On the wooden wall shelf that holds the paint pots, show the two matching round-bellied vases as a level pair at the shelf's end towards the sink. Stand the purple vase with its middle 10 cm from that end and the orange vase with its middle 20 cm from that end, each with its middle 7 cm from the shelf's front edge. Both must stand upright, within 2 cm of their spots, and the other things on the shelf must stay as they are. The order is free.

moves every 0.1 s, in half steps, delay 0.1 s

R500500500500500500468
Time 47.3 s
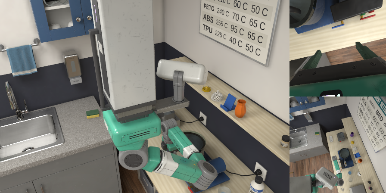C530 R527782557501600500537500407110e558732477

R512486499
R532462496
R555438494e533446486
R567424493e543424485
R575416491500500496500e541420483
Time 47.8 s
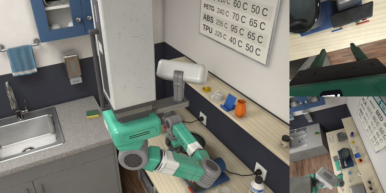C530 R534773556501600501537500407078e561727475

R575414491503500490500e540408479
R579412494507502482500e534410476
R579412496510502477500e524424476
R579410494510502473500e518434475
R577406496510502471500e516426475
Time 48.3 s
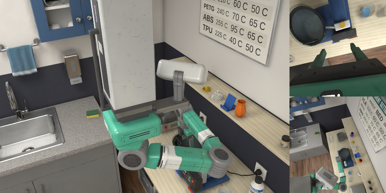C530 R554750554514599506536500407078e571706469

R577406496510502471500e514408473
R574406497510502471500e510408473
R575406495510502471500e506424474
R572404497510502471500
R575402495510502471500
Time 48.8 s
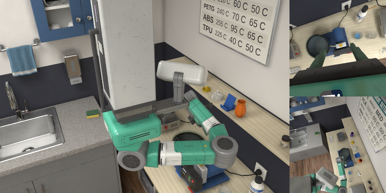C530 R574725553540591514534500406078e573685463

R573406495510502471500
R573404495512502471500e494454475
R575406495512502471500e492452473
R573410493510502475500e492458475
R569416493507502480500e491462479
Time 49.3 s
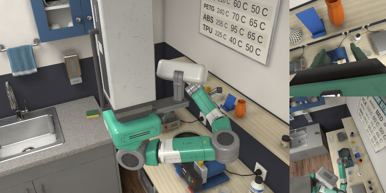C530 R593701552561576521533500406078e572672456

R561426492503500488500e493470487
R547442493500500494500e494476494
R528466496
R512484499
hold
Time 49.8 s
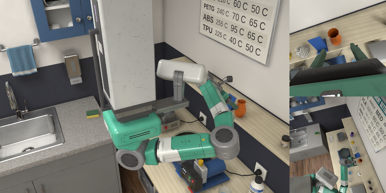C530 R605686550567571522532499405078e571665453

hold
R504506502502500500490
R517522513
R534540525
R548554530500498500500
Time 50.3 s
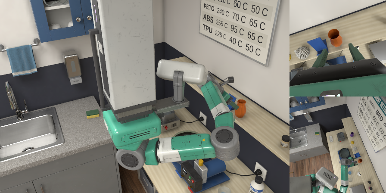C530 R607689552567571523532500405068e571666454

R554562524
R553558520e505530510
R543546517
R533536512
R524528508
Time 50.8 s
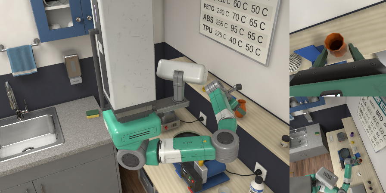C530 R620702558566571523533500406068e573674458

R514514505
hold
hold
hold
R500500500500500500496
hold
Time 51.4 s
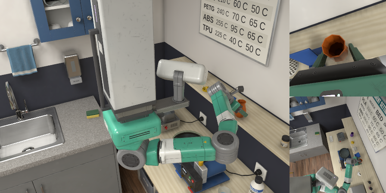C530 R622705558567571524533500406068e573676460

R500500500500500500496
hold
R500500498500500500496
hold
R500500500500500500496
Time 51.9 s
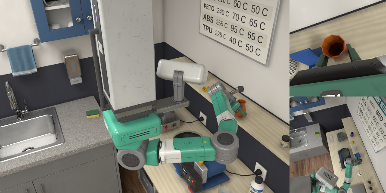C530 R622705558567571524533500406056e573676460

hold
R500500500500500500496
R500500500
R494492500
R484478497
R472458496500498500500e497474492
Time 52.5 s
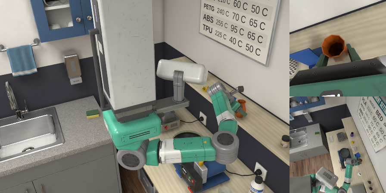C530 R622704558567571524533500406056e573676460

R460440497500496500500e495462492
R451436507500494500500
R452442521500494500500
R461456537500494500500
R468470552500494500500
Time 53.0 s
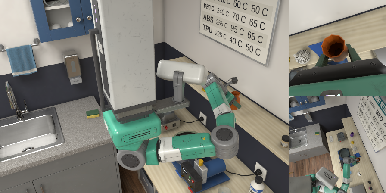C530 R612691559566571526537500407056e572669460

R474482556500494500500e499484548
R478488551500494500500e497484544
R487492535
R495496516
hold
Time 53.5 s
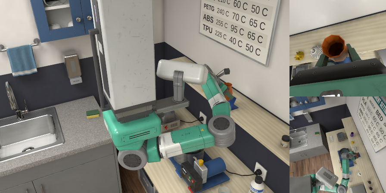C530 R605686572564571529541500409056e571665471

R500500500
hold
B500502500
B500509500
B499519501
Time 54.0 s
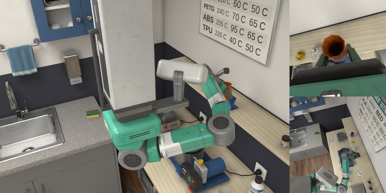C530 R605686573564571529541500409056e571665471

B498530501
B499540501
B499548501
B498556502
B497562502
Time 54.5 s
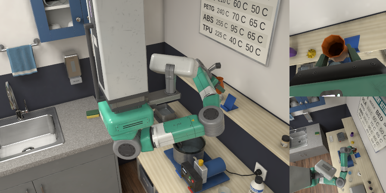C530 R597686590564571529541500409056e565665487

B498567502
B498570502
B498571502
B498571502
B498570502
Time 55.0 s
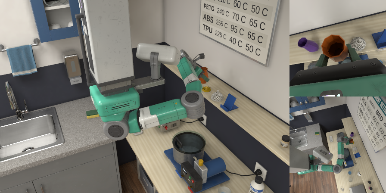C530 R582686624564571530542500409056e551665519

B498566502
B498562502
B499555501
B499547501
B499539501
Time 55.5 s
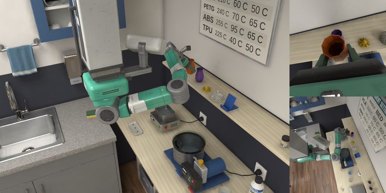C530 R568686654564571530542500409056e537665550

B499530501
B500520501
B500510500
hold
hold
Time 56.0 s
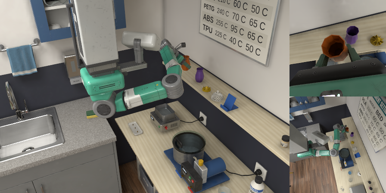C530 R563686665564571530543500409056e531665563

hold
hold
hold
R499508520
R497516544500498500500
R495524570500496500500
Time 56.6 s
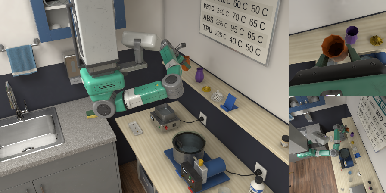C530 R563686666564571530543500410056e531665564

R494528588500494500500e489510575
R493530600500494498500e482508587
R492530604500494498500e477514591
R491528602500494500500e474518588
R491526594500494500500e470516580
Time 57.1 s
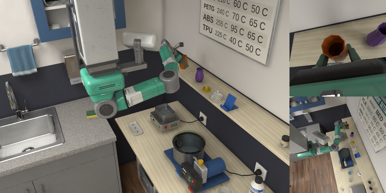C530 R562694689563571532546500411056e528668584

R492522578e469508566
R494516558502498498500
R498506530
R499502512
R500500502500498500500
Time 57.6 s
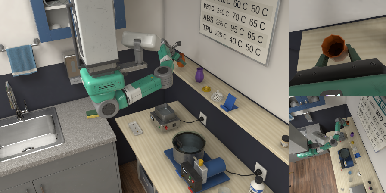C530 R560699706562571534549500413056e521671600

hold
hold
R514510497
R526518496
R527524494
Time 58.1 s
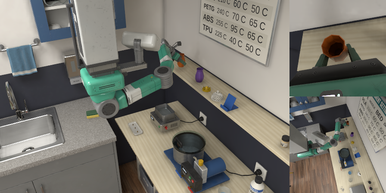C530 R561699706562571535550500413056e522671600

R518524497
R512520499
R506516500
hold
R500504500500500502500
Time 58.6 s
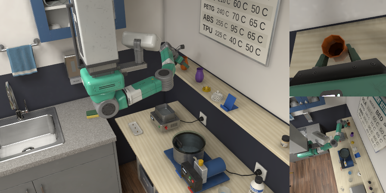C530 R566705705562571535549500413056e522674599

hold
hold
R498502500500500500522
hold
hold
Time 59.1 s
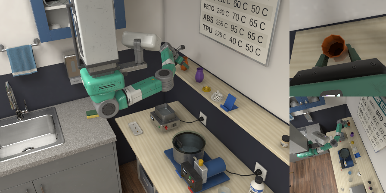C530 R566705705561571535549500413058e523675599

hold
R498498498
R485490489
R472482476
R461472455e519478455
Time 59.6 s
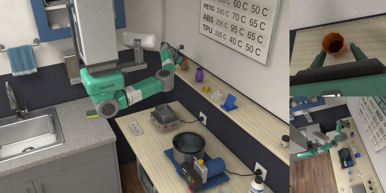C530 R564704704561571535549500413078e523675598

R460466437e522472443
R478464420500502500500e525474430
R498470412500504500500e526486422
R515470401500506500500e524488412
R523474399500506500500e518488411
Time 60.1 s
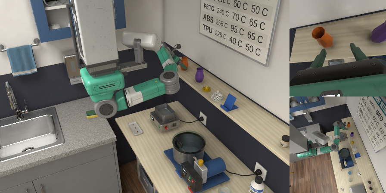C530 R558695685562570534548500412078e529669582

R527472398500506500500e512486411
R527472398500508500500e508488410
R525474404e504490414
R524478414498506500500
R523482427
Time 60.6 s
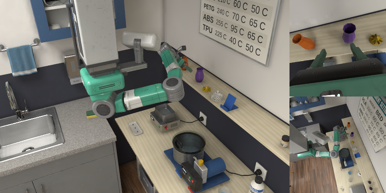C530 R564688660564570532544501410078e532667559

R520486447500504500500
R512492471
R505498490
hold
hold
R519520509498500500490
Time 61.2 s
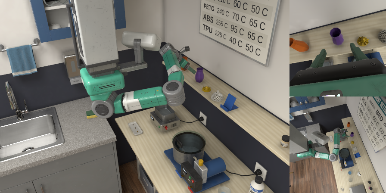C530 R567686650565570530542501409078e532667549

R541542517
R554558524e507530521
R556560526e505526518
R552556526
R543546519500500498500
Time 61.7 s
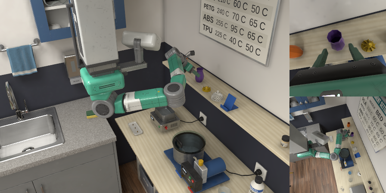C530 R577697655565570529541500409068e533672553

R533536516
R525526512
R514514507
hold
hold
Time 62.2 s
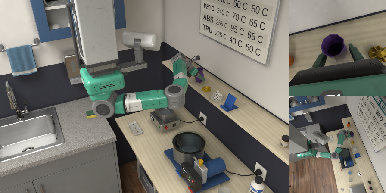C530 R585705659565570529541499409068e533677557

hold
R500500498500500500496
hold
R500500500500500500496
R500500502500500500496
R500500500500500500496
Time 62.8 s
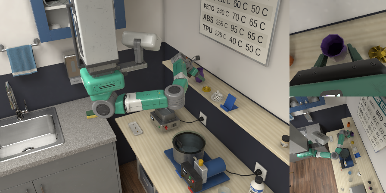C530 R585705658565570529541499409061e533677557

R500500500500500500496
R500500500500500500496
hold
R492494503500500500496
R475484512
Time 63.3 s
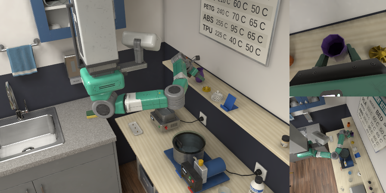C530 R585705659565570529541499409056e533677557

R456474527
R439470544e495472536
R430468559500498500500
R429472573
R432480579
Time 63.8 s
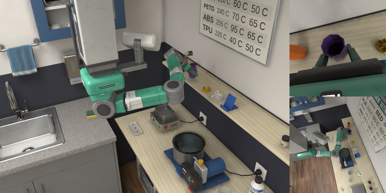C530 R573699667565570530542499409056e533672564

R434484585e482484583
R434484585502498500500e476478586
R434484587e472484584
R438488586e468492584
R443490588500498500500e462494585
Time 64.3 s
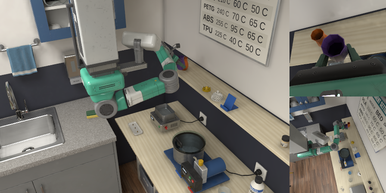C530 R556694689565570531543500410056e527668586

R457498589e456496587
R477504599e445502594
R499512598e441508590
R515520591e440516582
R525522576e443516570
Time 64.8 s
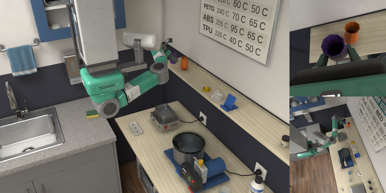C530 R547695713564570530543500410056e515668610

R524520560e446512560
R519512539
hold
hold
hold
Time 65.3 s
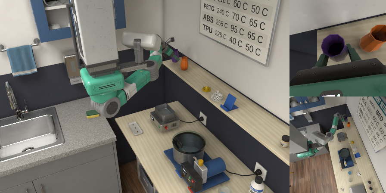C530 R552699727564570531543500410056e503671624

hold
hold
hold
R502500500
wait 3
R510512501
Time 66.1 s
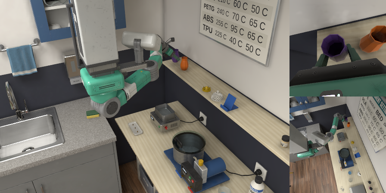C530 R552699726565570531544500410056e503671623

R520522503
R518526503
R512524503
R508520503
R504514500
